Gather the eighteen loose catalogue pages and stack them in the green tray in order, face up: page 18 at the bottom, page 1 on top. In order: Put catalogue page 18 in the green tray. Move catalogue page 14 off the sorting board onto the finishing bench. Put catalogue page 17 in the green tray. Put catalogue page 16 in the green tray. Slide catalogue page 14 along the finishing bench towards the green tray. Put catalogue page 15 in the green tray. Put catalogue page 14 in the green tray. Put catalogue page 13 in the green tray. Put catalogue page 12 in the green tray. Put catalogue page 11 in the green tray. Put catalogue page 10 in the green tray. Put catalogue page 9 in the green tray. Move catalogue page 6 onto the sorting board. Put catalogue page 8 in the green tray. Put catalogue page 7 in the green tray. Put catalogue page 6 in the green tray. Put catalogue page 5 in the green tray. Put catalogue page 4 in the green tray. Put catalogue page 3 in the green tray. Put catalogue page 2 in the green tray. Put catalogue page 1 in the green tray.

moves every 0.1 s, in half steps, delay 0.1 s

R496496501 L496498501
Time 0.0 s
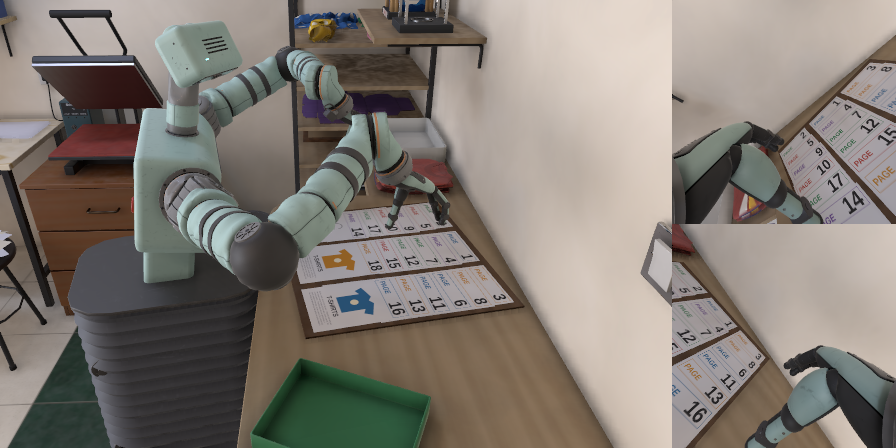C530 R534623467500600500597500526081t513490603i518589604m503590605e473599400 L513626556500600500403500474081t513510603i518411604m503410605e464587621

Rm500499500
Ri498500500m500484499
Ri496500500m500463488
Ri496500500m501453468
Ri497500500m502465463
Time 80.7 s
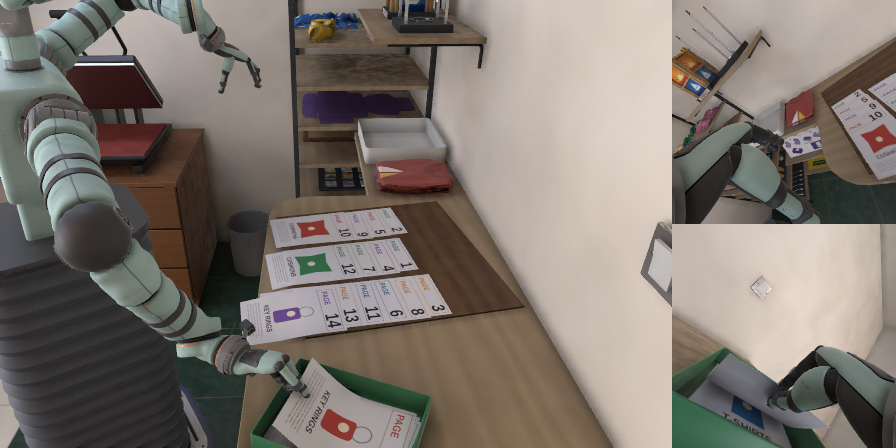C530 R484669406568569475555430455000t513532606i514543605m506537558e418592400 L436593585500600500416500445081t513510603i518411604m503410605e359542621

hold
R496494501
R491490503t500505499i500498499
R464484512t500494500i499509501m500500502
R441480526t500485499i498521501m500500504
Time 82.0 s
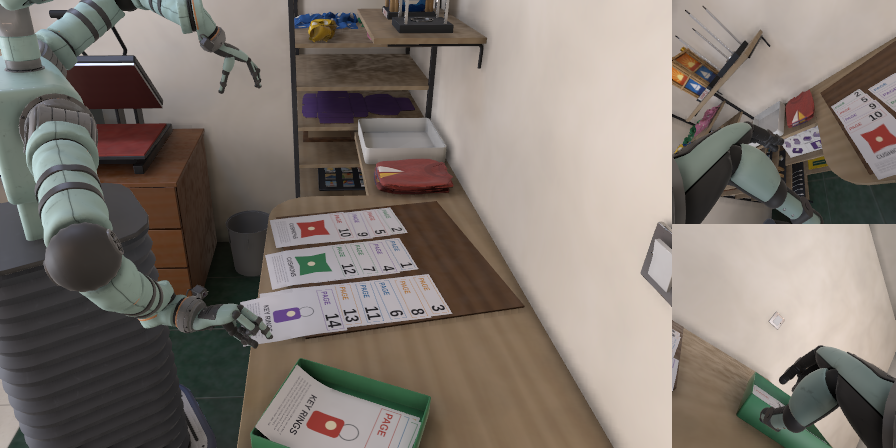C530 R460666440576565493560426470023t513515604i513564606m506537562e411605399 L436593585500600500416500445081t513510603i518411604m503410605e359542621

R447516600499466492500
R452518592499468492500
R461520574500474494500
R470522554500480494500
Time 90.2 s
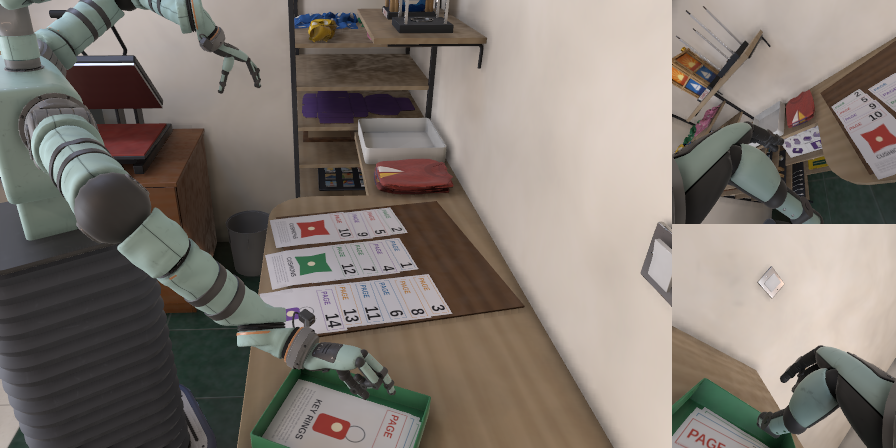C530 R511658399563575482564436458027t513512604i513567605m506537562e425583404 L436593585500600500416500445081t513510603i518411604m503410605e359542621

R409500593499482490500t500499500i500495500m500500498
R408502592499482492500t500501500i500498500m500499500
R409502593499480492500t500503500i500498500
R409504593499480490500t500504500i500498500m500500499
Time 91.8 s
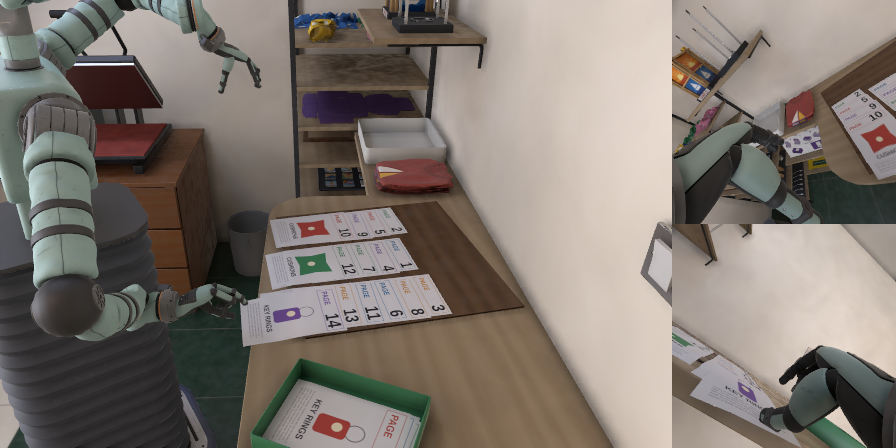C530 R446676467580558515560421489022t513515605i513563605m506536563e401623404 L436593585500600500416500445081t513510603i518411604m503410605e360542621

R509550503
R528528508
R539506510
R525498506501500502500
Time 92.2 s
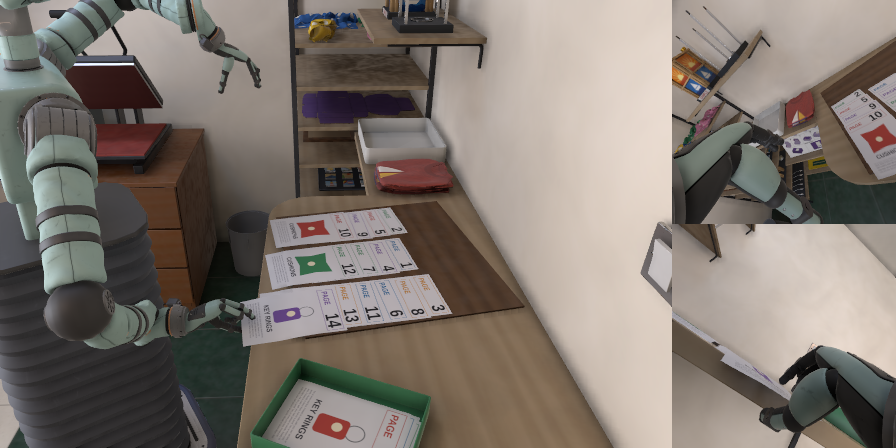C530 R451685468580558516560421489022t513515605i513563605m506536563e402629409 L436593585500600500416500445081t513510603i518411604m503410605e360542621

R507496502
hold
hold
hold
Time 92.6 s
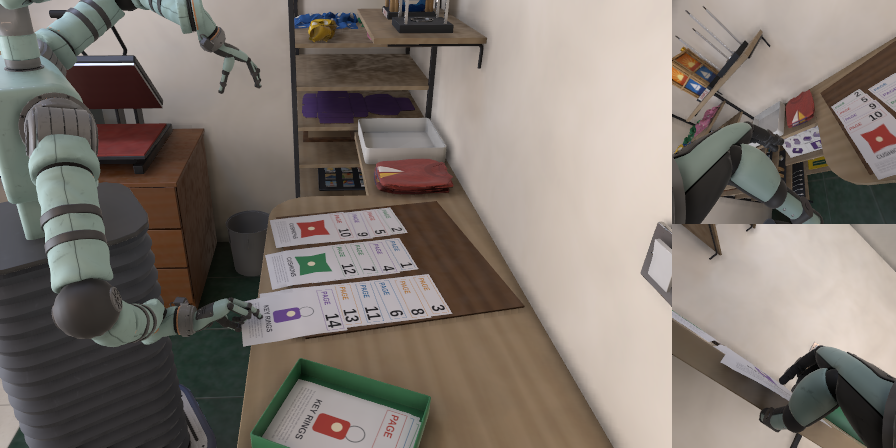C530 R453685468579559516561421488022t513515605i513563605m506536563e404629409 L436593585500600500416500445081t513510603i518411604m503410605e360542621

hold
R503492501t500505500i500495500
R507486502
R503478503t500505500
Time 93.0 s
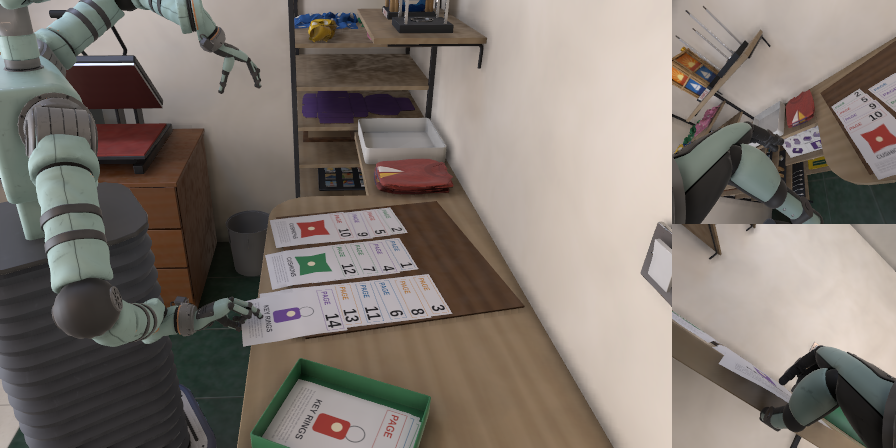C530 R454684468579559516561421488019t513517605i513561605m506536563e404628409 L436593585500600500416500445081t513510603i518411604m503410605e360542621

R496472501t500505500i500496500
R494470500i500496500
R496472499t500504500i500496500
R496478499t500504500i500495500
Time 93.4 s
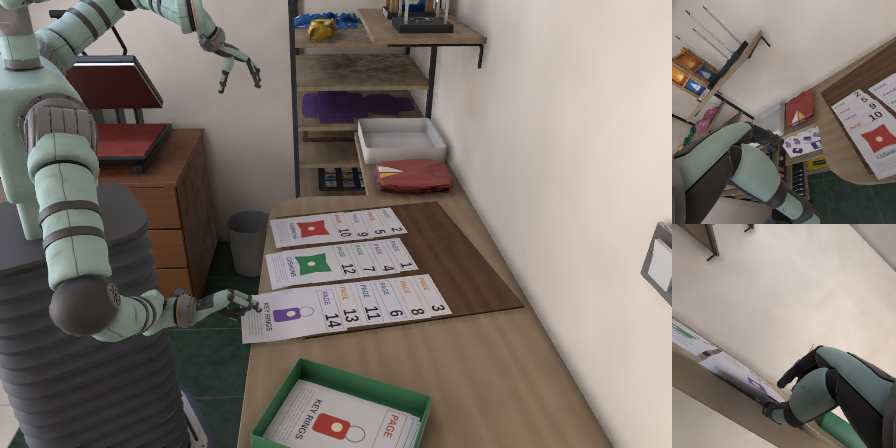C530 R454679469579559516561422488011t513522605i513556605m506536563e405626407 L436593585500600500416500445081t513510603i518411604m503410605e360542621

R496482499t499504500i500495500
R496484499t499505500i500495500
R496486499t500505500i501495500
R496488501t500505500i501495500
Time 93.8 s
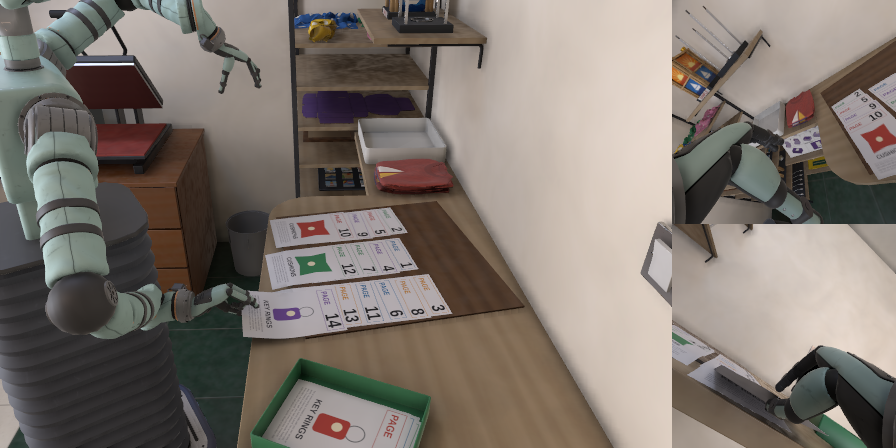C530 R453676468579559516561422488004t513527605i513551605m506536563e405623406 L436593585500600500416500445081t513510603i518411604m503410605e360542621

R496488501t500505500i500495500e508494499
R496488499t500505500i500495500
R498484501499498498500t500505500i501495500
R504468501501498496500t500506500i501494499
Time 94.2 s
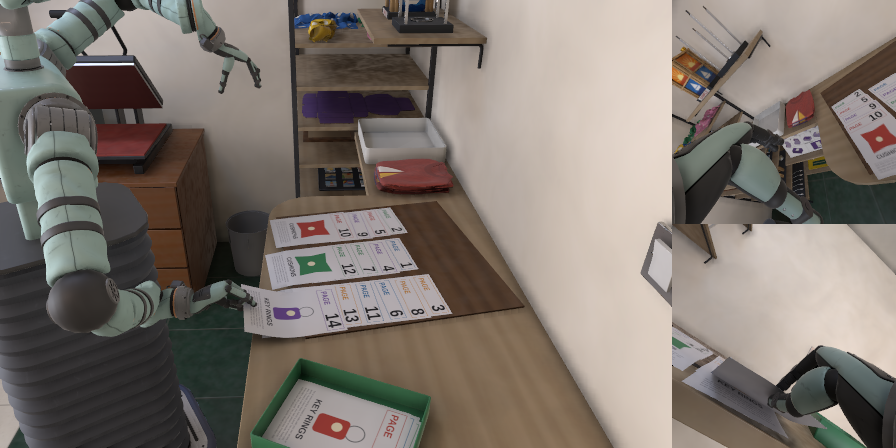C530 R453674468579559516561421489000t513533605i514545606m506536563e406622405 L436593585500600500416500445081t513510603i518411604m503410605e360542621

R511448503501500491500t500506499i501493498
R521428506502502487500t500508499i501496499
R532414508503500484500t500507498i501493498m500500498
R544412511503500484500
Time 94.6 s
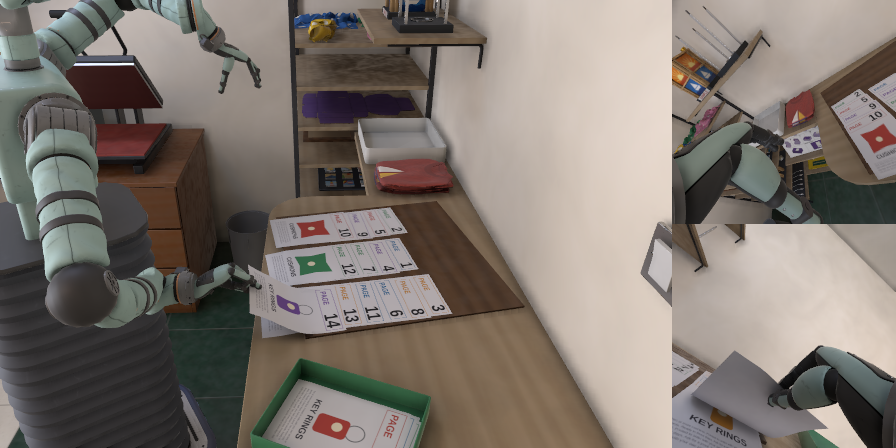C530 R457661469583553517555417488000t513534606i514545606m506536563e407618403 L436593585500600500416500445081t513510603i518411604m503410605e360542621

R552414512503500484500t500508498i501491497m500500497
R561420511504500486500
R568424507503500489500m500500498e551448508
R576428494501500491500
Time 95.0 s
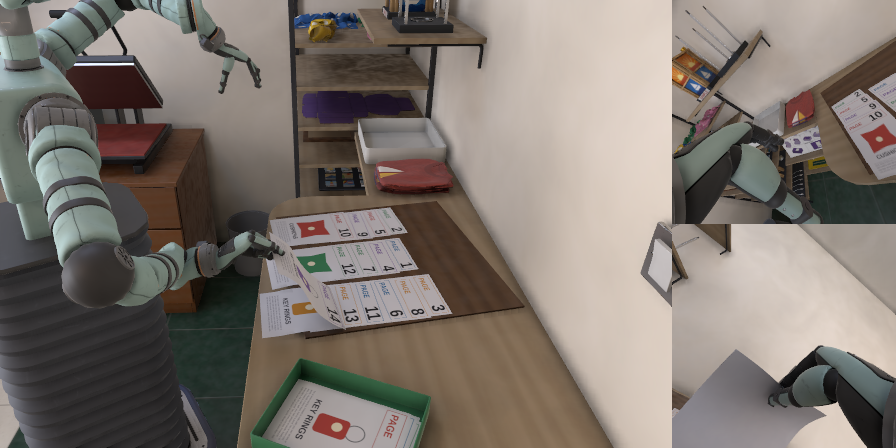C530 R473641472588543518546412486000t512534606i514546606m506536559e418606403 L436593585500600500416500445081t513510603i518411604m503410605e360542621

R579432478m500500499
R568434450501506496500
R554436421499512498500
R543444401500518500500
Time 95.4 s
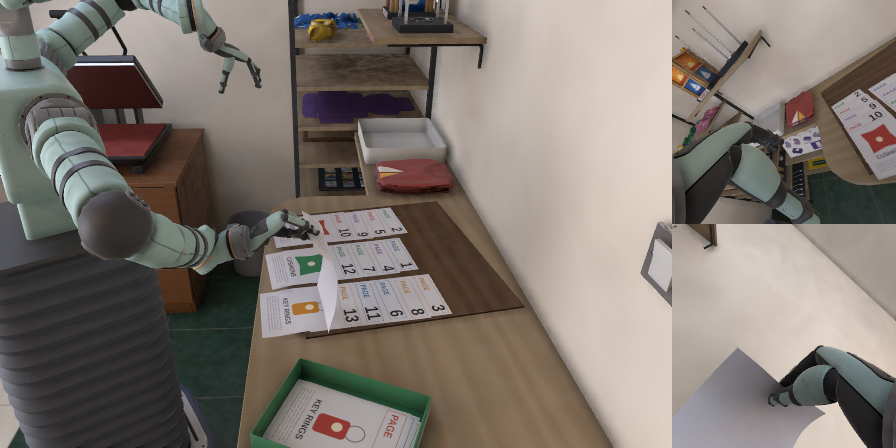C530 R487629463590541516543411484000t512535606i514546606m506537559e424590404 L436593585500600500416500445081t513510603i518411604m503410605e359542621

R536454393499524498500
R532466388499528498500
R532476386500532500500
R534484392501534504500
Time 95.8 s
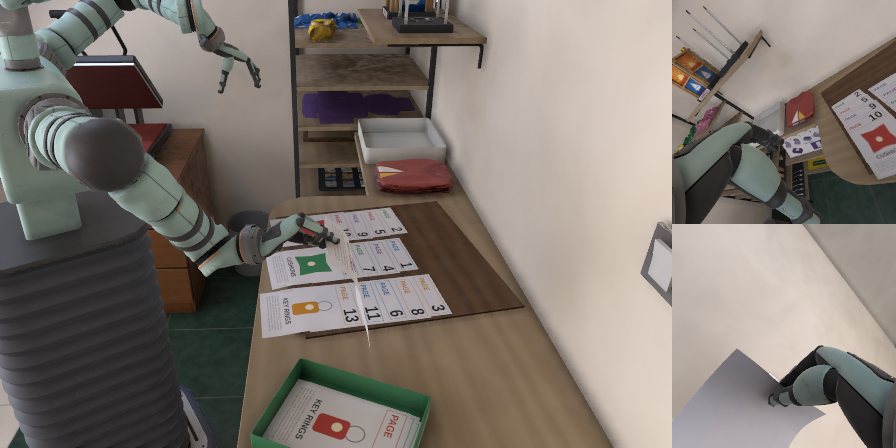C530 R496620439592540501539411477000t513535606i514546606m506537559e425566406 L436593585500600500416500445081t513510603i518411604m503410605e359542621

R530492399503536508500
R526498407501536510500
R525498411502532512500
R527502409501524510500
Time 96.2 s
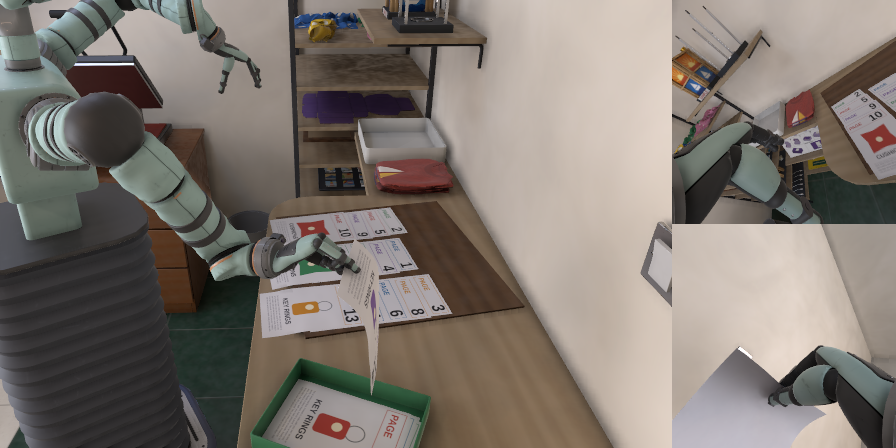C530 R504619417586546479537414466000t513535606i514546606m506537559e425559409 L436593585500600500416500445081t513510603i518411604m503410605e359542621

R530504406501518508500
R529512415
R525518430
R512514460
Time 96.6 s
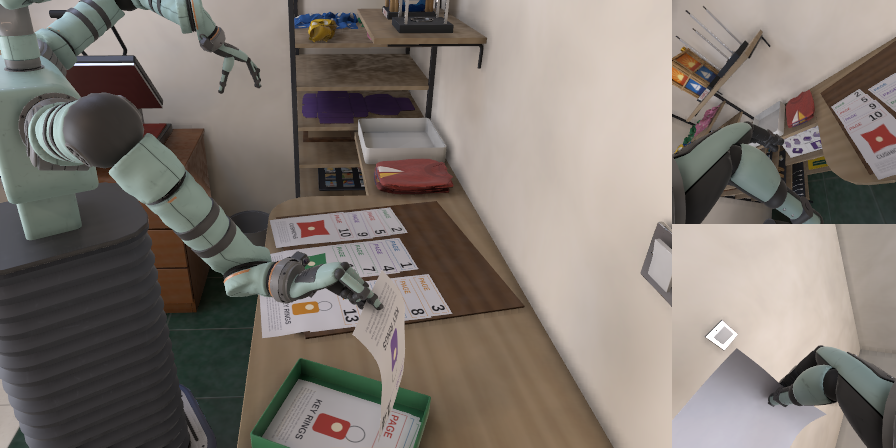C530 R511621398582550471538416462000t513535606i514546606m506537559e425559409 L436593585500600500416500445081t513510603i518411604m503410605e359542621

R500504487
hold
hold
hold
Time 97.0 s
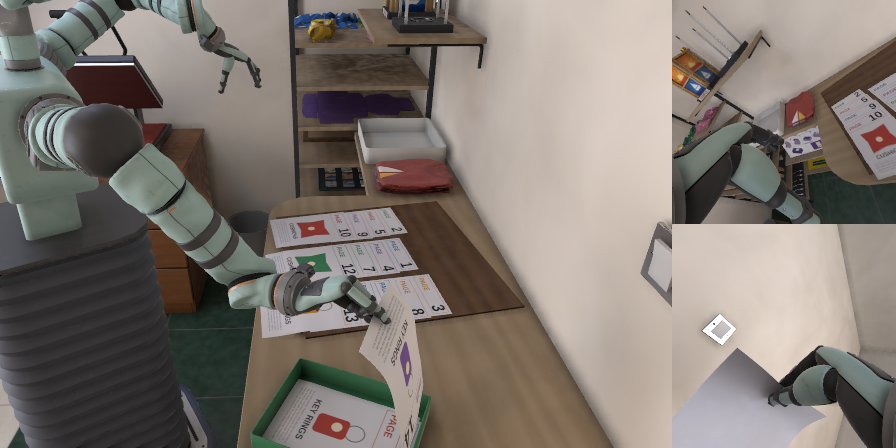C530 R512622395581550470538416462000t513535606i514546606m506537559e425562408 L436593585500600500416500445081t513510603i518411604m503410605e359542621

hold
hold
R496498499
R496498499
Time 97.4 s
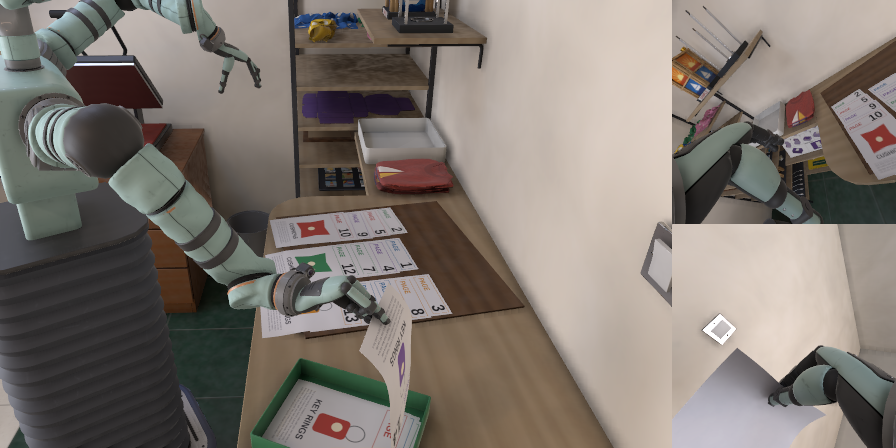C530 R512622395581550470538416462000t513535606i514546606m506537559e425562408 L436593585500600500416500445081t513510603i518411604m503410605e359542621

hold
hold
hold
hold
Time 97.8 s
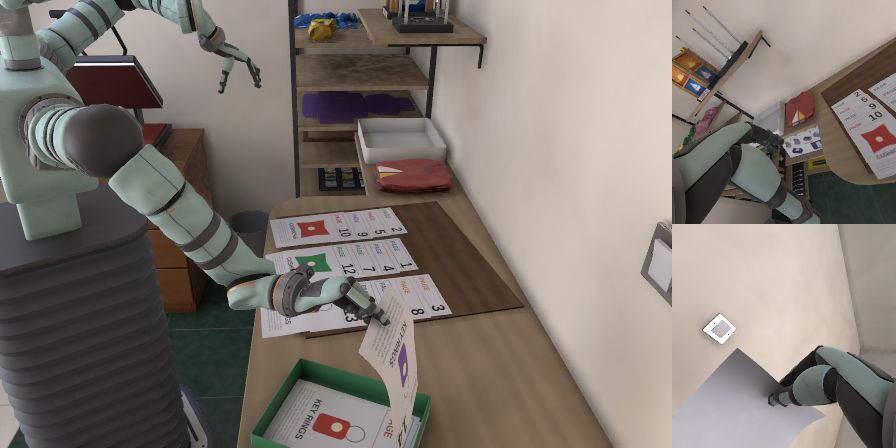C530 R512623395581550470538416462000t513535606i514546606m506537559e425562408 L436593585500600500416500445081t513510603i518411604m503410605e359542621

hold
hold
hold
R492498494
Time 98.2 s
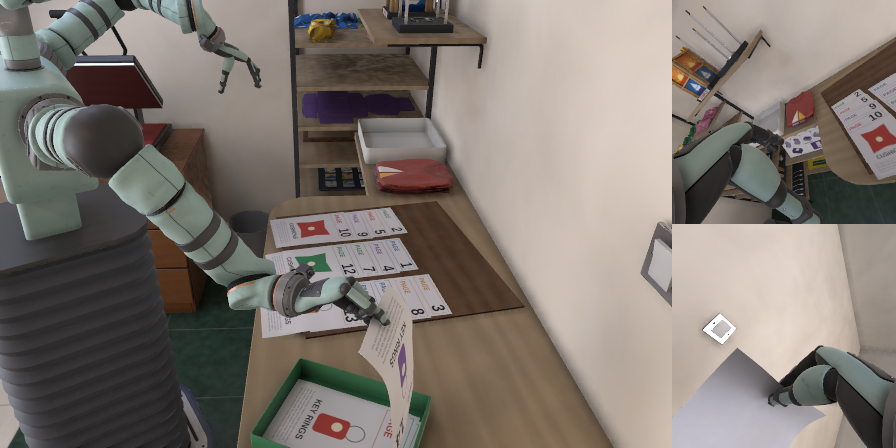C530 R512623395581550470538416462000t513535606i514546606m506537559e425562408 L436593585500600500416500445081t513510603i518411604m503410605e359542621

R487508487
R491544490
R487576500
R458566518
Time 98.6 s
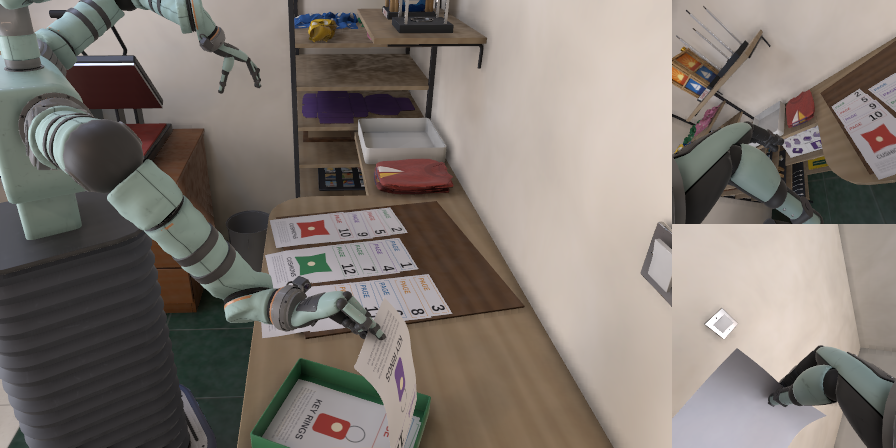C530 R511630393581550470538416462000t513535606i514546606m506537559e425566406 L436593585500600500416500445081t513510603i518411604m503410605e359542621

R425542533500502500500
R414536539
R416544540501500502500
R425558535502500506500
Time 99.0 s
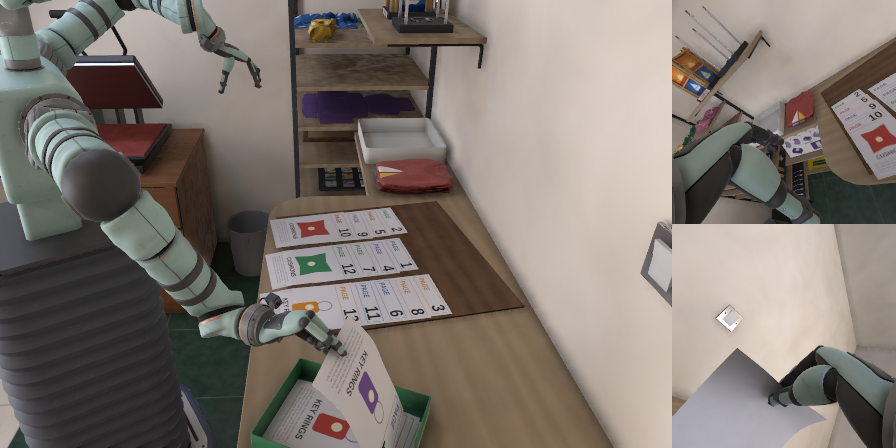C530 R496642400581550470538416461000t513535606i514546606m506537559e423575403 L436593585500600500416500445081t513510603i518411604m503410605e359542621

R437570527506502511500
R459582518509502520500
R478586511511500526500
R490572508509500522500
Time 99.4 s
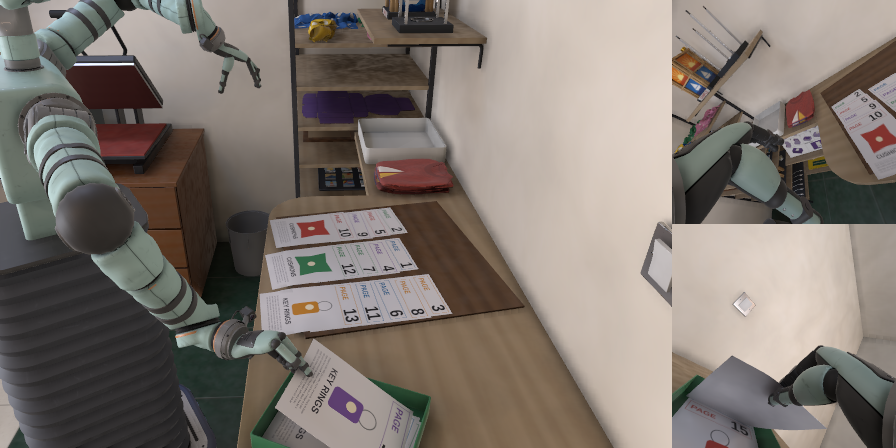C530 R485659405574561471547423457000t513535606i514546606m506537559e420586401 L436593585500600500416500445081t513510603i518411604m503410605e359542621

R495550504506500517500
R496524501503500509500
hold
hold
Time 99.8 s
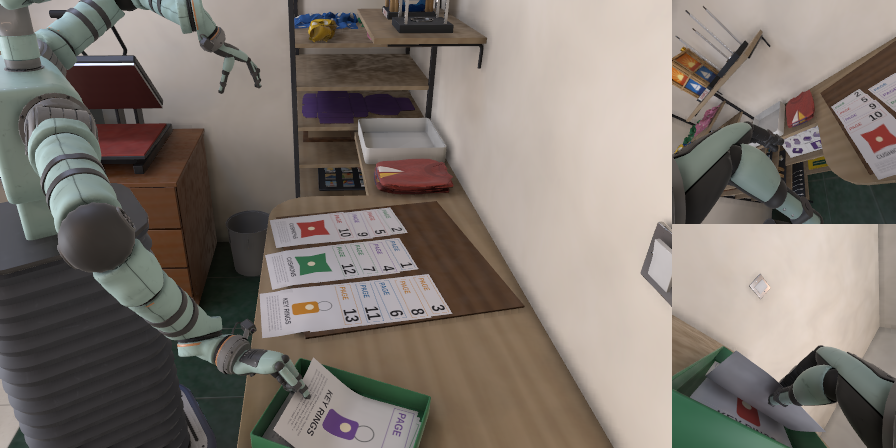C530 R484670406567569474554430454000t513535606i514546606m506537559e419592400 L436593585500600500416500445081t513510603i518411604m503410605e359542621

hold
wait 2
R498494501
hold
hold
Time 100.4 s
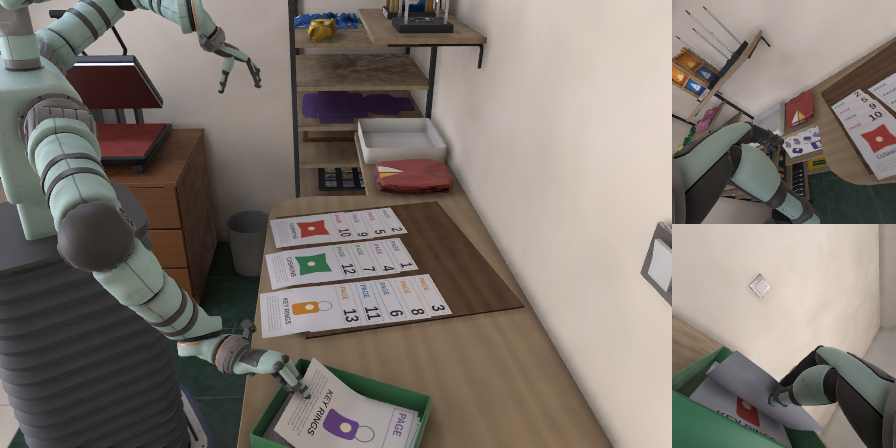C530 R484669406567569474554430454000t513535606i514546606m506537559e419592400 L436593585500600500416500445081t513510603i518411604m503410605e359542621

R498496501
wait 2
Rt500505498i501493498
R496494501t500495500i500503500m500500501
R496492501t500484499i499515500m500500503
R491490503t500482498i499519499m500500504
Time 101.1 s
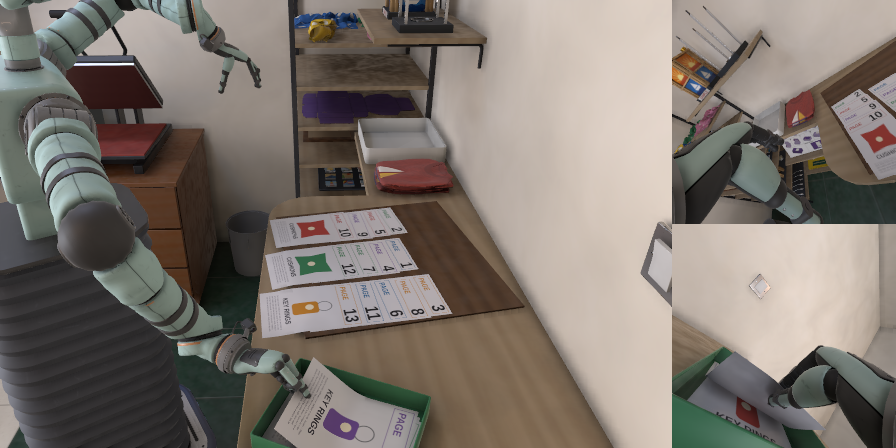C530 R484669406567569474554430454000t513533606i514545606m506536559e419592400 L436593585500600500416500445081t513510603i518411604m503410605e359542621

R465484514
R439478526t500492499i500508499
R440474547
R459478566500498500500
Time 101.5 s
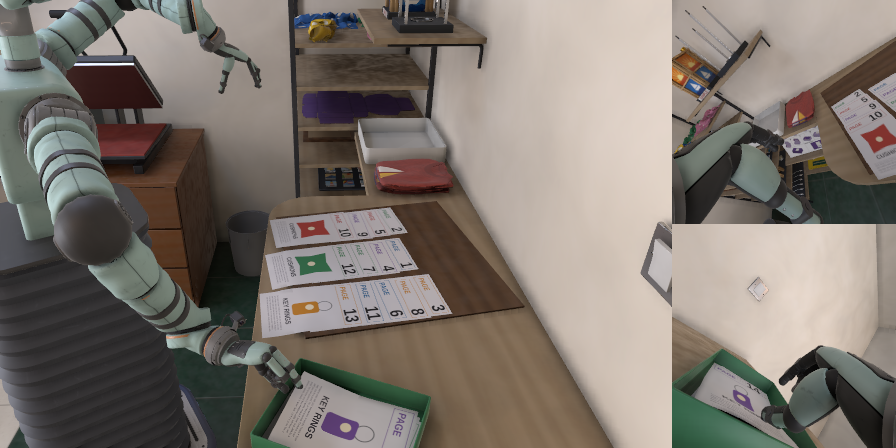C530 R477666409567569474554430454021t512516604i513563605m506536563e419589400 L436593585500600500416500445081t513510603i518411604m503410605e359542621

R491484575500488500500e509516508
R521490575500478500500
R535494581500472500500
R537494587500470500500
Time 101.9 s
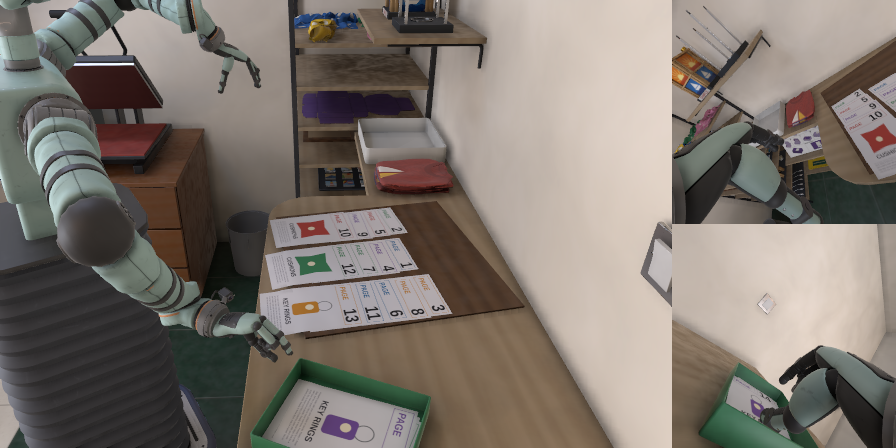C530 R474663425569569480558430459023t512515604i513564605m506536563e420591401 L436593585500600500416500445081t513510603i518411604m503410605e359542621

R537494591500468500500
R539496592500468500500
R539500592501468502500
R538506590503466501500
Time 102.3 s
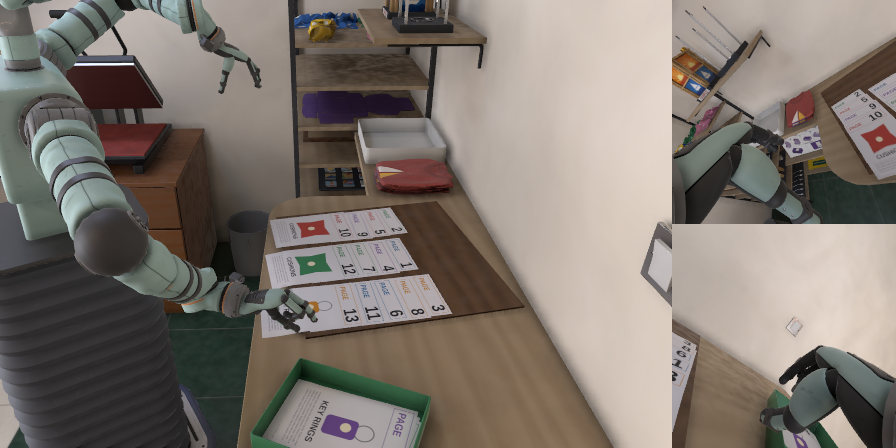C530 R484663445572570495566430473023t512515604i513564605m506536563e423596403 L436593585500600500416500445081t513510603i518411604m503410605e359542621

R538518590502466499500
R538528590500468500500
R536530583501470502500
R531526574501472502500
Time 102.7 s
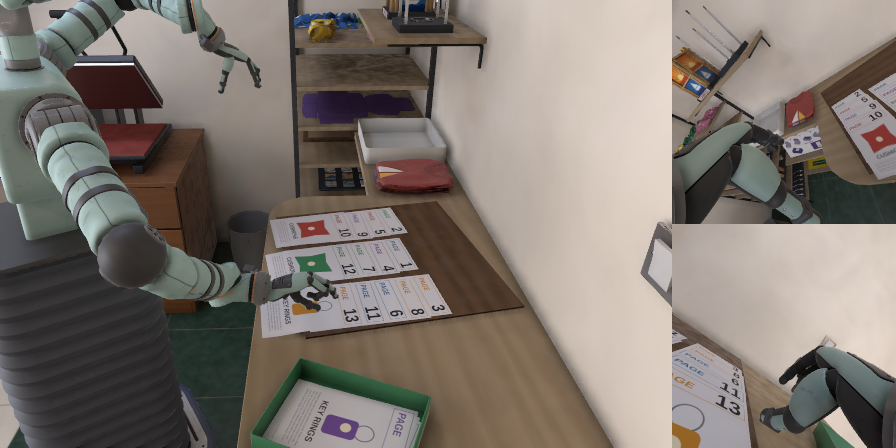C530 R494669468570570515572431492023t512515604i513564605m506536563e428608411 L436593585500600500416500445081t513510603i518411604m503410605e359542621

R523520558500478500500
R516514541500484500500
R505516522
R500518506
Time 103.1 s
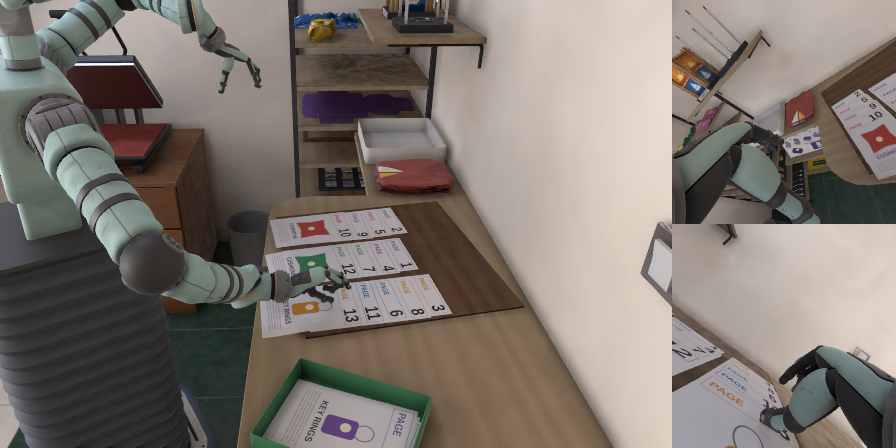C530 R499673479567570524572431502023t512515604i513564605m506536563e430612415 L436593585500600500416500445081t513510603i518411604m503410605e359541621

R498512501
R493504498
R480500496
R464498493
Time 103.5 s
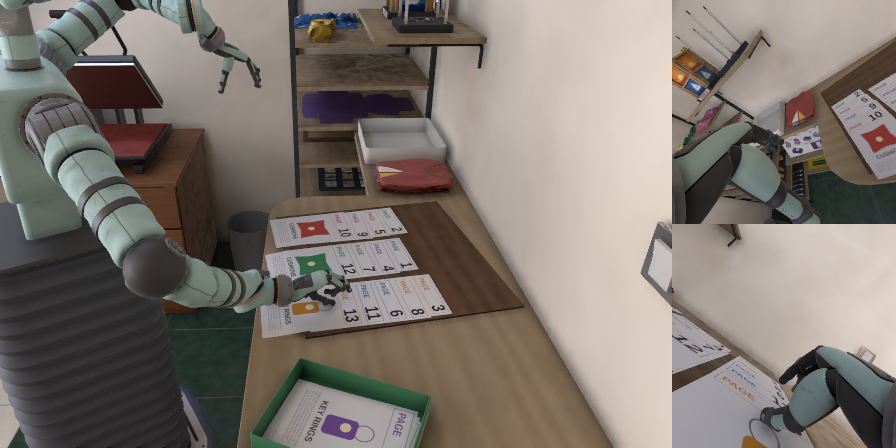C530 R499676480567570525572431502021t513516604i513564605m506536563e429615416 L436593585500600500416500445081t513510603i518411604m503410605e359541621

R450496489e489490485
R445494487t500497501
R460482492
R473470496t500498500
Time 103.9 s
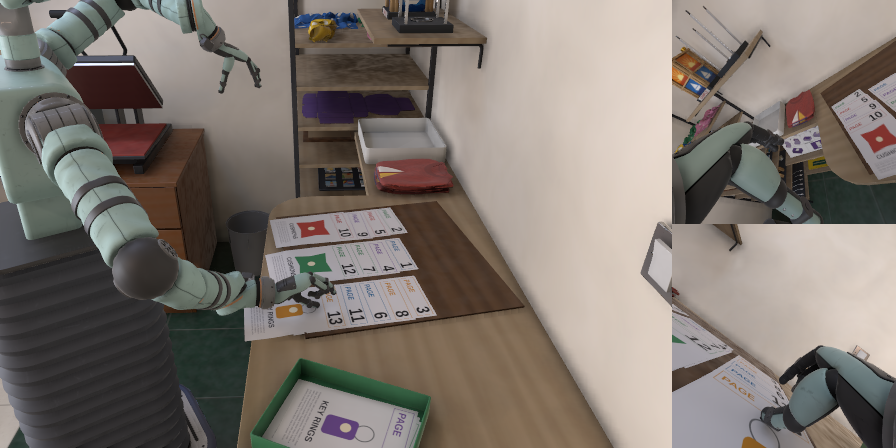C530 R489676477566571525572431502022t513516604i513564605m506536563e427613413 L436593585500600500416500445081t513510603i518411604m503410605e359541621

R456476496501504496500t500500499
R430490492504510492500t500501500
R414498488503512491500
R412498489503512489500
